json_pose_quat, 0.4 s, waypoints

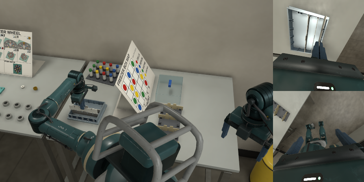R 328 -128 447, 0 0 -100, 0 -100 0, 110. L 224 670 102, 0 -1 -100, -84 -54 1, 1. Base. Camera -228 -261 1122, 50 54 -68, 72 -69 -2
{"right": {"position": [0.328, -0.128, 0.447], "rotation": [0.000, -1.000, 0.000, 0.000], "gripper": 0.110}, "left": {"position": [0.224, 0.670, 0.102], "rotation": [0.005, 0.878, -0.479, 0.002], "gripper": 0.001}, "base": [0.000, 0.000, 0.000]}

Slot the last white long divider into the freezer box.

{"left": {"position": [0.289, 0.717, 0.094], "rotation": [0.001, 0.875, -0.483, -0.001], "gripper": 0.000}}
